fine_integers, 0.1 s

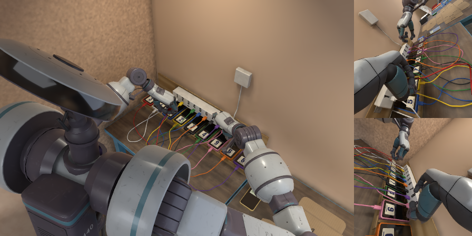R 651 -185 154, 44 15 -89, 53 75 39, 17, tips 24 31 134, 25 85 135, 9 54 93. L 661 96 132, 14 -12 -98, -15 98 -14, 0, tips 24 -47 132, 28 -66 135, 9 -54 87. Base. Camera -256 -379 1177, 62 29 -72, 41 -91 -1
65129,-18464,15391,8969,25797,4147,1747,2401,3150,13352,2534,8457,13537,854,5417,9273,66111,9613,13240,-2337,29978,-1958,0,2426,-4733,13234,2798,-6593,13530,858,-5418,8749,0,0,0

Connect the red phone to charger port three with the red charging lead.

65103,-18486,15309,8970,25812,4157,1726,2407,3157,13352,2511,8483,13524,856,5397,9221,67410,8489,13035,84,29997,-1428,0,2462,-4964,13141,2852,-6293,13344,858,-5422,8727,-6,0,0
